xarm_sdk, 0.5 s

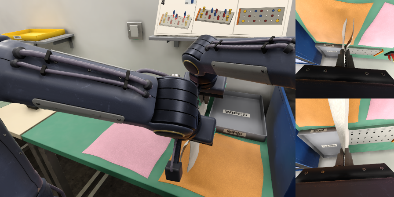R 546 21 143, 57 1 -82, 0 100 1, 2. L 364 20 144, 66 0 -75, 0 100 0, 3. Base. Camera 12 -51 451, 77 40 -49, 43 -90 -7
right.set_servo_cartesian([546.3, 21.1, 143.4, 179.4, 35.0, 179.9])
right.set_gripper_position(19)
left.set_servo_cartesian([363.8, 19.8, 144.1, -179.9, 41.0, -179.9])
left.set_gripper_position(25)
base.move(0.0, 0.0, 0.0)

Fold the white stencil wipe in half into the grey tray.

right.set_servo_cartesian([583.3, 23.3, 143.5, 164.4, 33.9, 171.2])
right.set_gripper_position(0)
left.set_servo_cartesian([400.9, 24.5, 144.0, -179.9, 41.0, -179.9])
left.set_gripper_position(2)
base.move(0.0, -0.2, 0.0)
